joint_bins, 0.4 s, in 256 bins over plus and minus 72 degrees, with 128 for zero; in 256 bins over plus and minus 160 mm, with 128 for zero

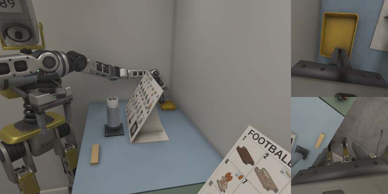R joints 105 34 -91 114 -76 92 78, 368 -92 1092, 0 0 -100, 4 -100 0, 75. L joints 169 115 -147 47 -103 73 -105, 287 735 887, 39 1 -92, -70 -65 -30, 10. Torso joints 468. Base. Camera 912 -366 1397, -54 76 -35, 81 58 1

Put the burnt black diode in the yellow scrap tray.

128 128 128 128 128 128 128 174 127 128 129 129 128 128 129 54 128 128 128 128
